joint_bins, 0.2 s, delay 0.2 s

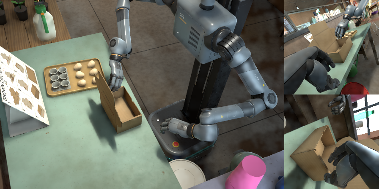R joints 48 70 -80 121 15 -14 14, 532 -59 880, 56 13 -82, 7 98 20, 31, tips 17 23 123, 26 70 125, 6 70 124, -15 76 121. L joints -23 49 20 123 102 -68 -44, 408 315 891, 6 -38 -92, -62 71 -33, 31, tips 17 -23 124, 26 -71 125, 6 -70 124, -15 -71 121. Torso joints 644. Base. Camera 962 914 2080, -35 -54 -76, -87 49 4

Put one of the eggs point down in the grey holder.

147 149 119 137 161 126 136 82 128 128 128 128 128 128 128 128 128 128 126 128 128 128 128 128 128 128 128 82 128 128 128 128 128 128 128 128 128 128 128 128 128 128 128 128
